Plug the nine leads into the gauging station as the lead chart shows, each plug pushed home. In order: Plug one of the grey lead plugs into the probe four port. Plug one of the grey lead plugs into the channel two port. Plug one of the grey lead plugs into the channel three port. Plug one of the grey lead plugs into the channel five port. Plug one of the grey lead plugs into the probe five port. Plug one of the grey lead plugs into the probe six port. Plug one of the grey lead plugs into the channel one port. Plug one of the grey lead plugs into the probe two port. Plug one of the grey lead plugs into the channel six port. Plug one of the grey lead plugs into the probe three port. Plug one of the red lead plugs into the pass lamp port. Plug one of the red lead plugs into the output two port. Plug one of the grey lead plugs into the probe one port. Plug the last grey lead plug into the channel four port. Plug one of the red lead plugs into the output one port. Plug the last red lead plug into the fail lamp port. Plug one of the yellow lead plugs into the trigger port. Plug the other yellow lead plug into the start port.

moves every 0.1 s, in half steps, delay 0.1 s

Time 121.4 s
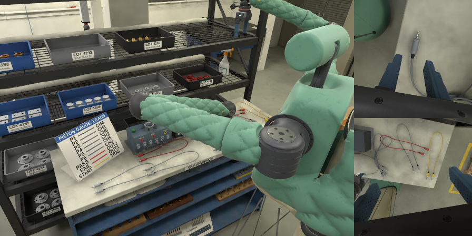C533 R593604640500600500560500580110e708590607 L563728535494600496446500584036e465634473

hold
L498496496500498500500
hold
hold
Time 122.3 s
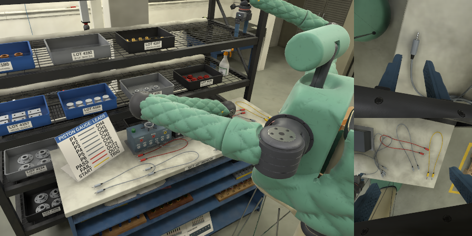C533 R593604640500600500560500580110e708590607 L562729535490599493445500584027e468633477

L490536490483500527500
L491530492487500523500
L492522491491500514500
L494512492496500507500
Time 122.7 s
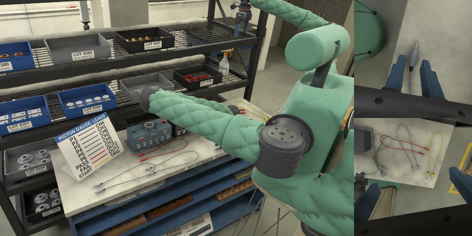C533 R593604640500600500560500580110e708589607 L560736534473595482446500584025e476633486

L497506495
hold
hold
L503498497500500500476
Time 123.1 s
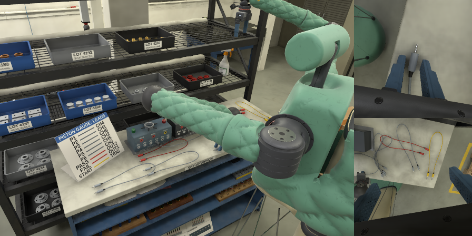C533 R592604640500600500560500580110e708589607 L559738533471594482446500584025e476633486

hold
L500498497
hold
hold
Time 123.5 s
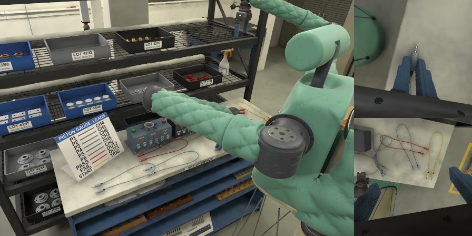C533 R593604640500600500560500580110e708590607 L560738533471594481446500584010e476633487

hold
hold
L500478497
L498458499500504500500
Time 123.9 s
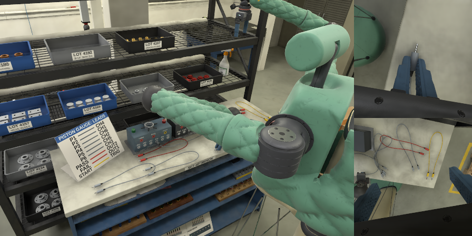C533 R593604640500600500560500580110e708589607 L560738533471594481446500584010e476633486

L486436504500520500500
L472428508500540500500
L453432516500558500500
L440444523500570500500e476424470
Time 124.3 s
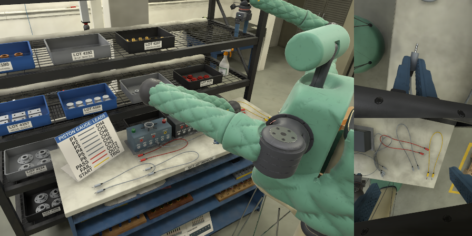C533 R593604640500600500560500580110e708590607 L556726535469594487462500593010e474624485

L432462527500574500500
L432474527500574500500
L433488525500576500500
L432490527500578500500
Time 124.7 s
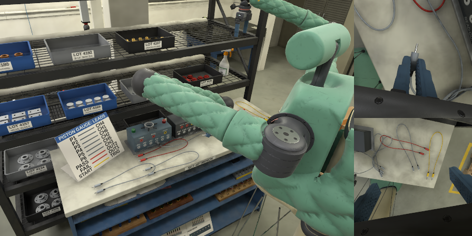C533 R593604640500600500560500580110e708589607 L542719541466594504514500599010e468610477

L432496527500576500500
L427500528503578500500e469476443
L429510530503574500500
L432520529500568500500
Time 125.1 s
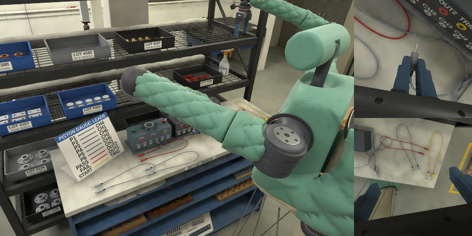C533 R593604640500600500560500580110e708589607 L528719547474594522563500578010e461603465

L447536526500552500500
L467546522500536500500
L483546514500518500500
L491534511500508500500
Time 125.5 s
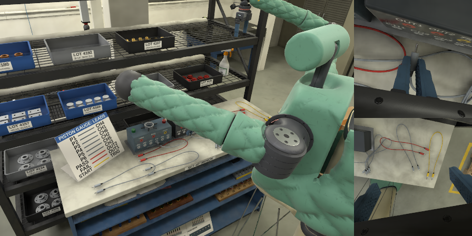C533 R593604640500600500560500580110e708590607 L518727553482594528585500552010e457605458

L497516503
hold
hold
hold
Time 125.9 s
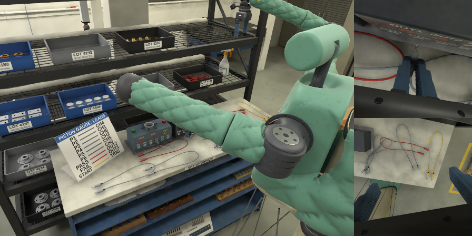C533 R593604640500600500560500580110e708590607 L517731554483594529586500551010e457608459

hold
hold
hold
hold
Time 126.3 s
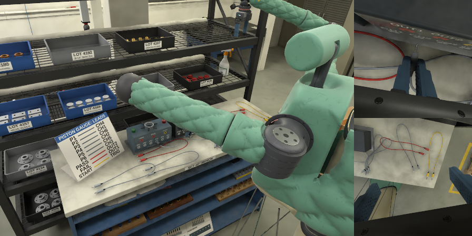C533 R593604640500600500560500580110e708590607 L517731554483594529586500551010e457608459

hold
hold
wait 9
L499498502
L495498506
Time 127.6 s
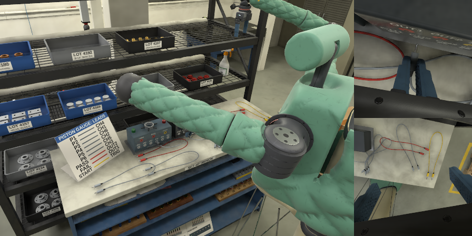C533 R593604640500600500560500580110e708590607 L517731554483594529586500551010e457608459

L494496508
L494496508
L495496506
L496498505
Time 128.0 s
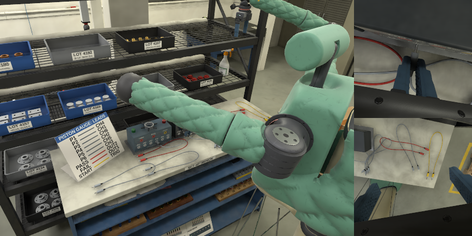C533 R593604640500600500560500580110e708590607 L516731556483594529586500551010e457608460

L496498505
hold
hold
hold
L495498506
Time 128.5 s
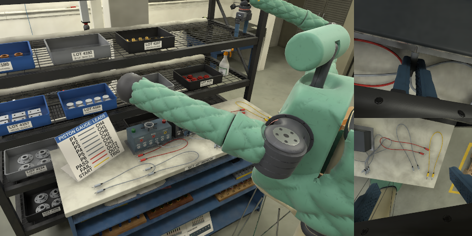C533 R593604640500600500560500580110e708590607 L515731557483594528586500551010e458608460

L491498514
L489498517
L489496517
L489496517
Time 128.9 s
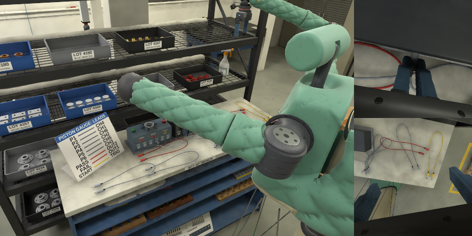C533 R593604639500600500560500580110e708590607 L515731558483595527586500551010e458608461

hold
hold
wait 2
L497498503e502502504
L500498497506500502513e502502504
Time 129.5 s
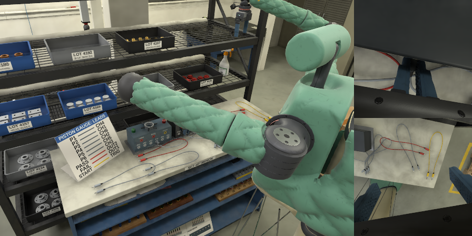C533 R593604640500600500560500580110e708590607 L514731559483595527586500551010e458608461

L501498496
hold
hold
hold
